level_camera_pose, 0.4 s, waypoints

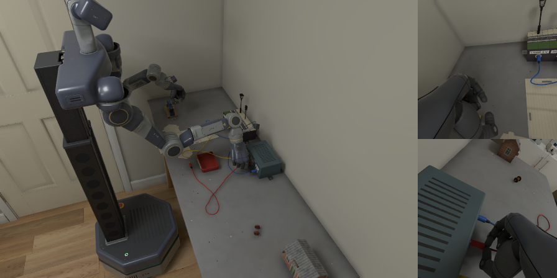R 154 997 961, 11 99 13, 16 12 -98, 0, tips 17 36 106, 19 52 108, 6 45 63, -10 43 56, -22 42 51. L -172 881 1340, 15 96 -22, -59 -9 -80, 10, tips 18 -29 106, 18 -65 107, 7 -43 75, -10 -40 66, -21 -39 60. Base. Camera 1020, -1 65 76, 100 1 0
R539749490511599513516512402000t500500500i500500500m500500500r500500500l500500500 L457720585515596478441491420010t500500500i500500500m500500500r500500500l500500500 B500500500

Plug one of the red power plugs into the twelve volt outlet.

R541749491511598514517512402000t501508496i501493496l501499500 L457720585515596478441490419010t500501500l499500499
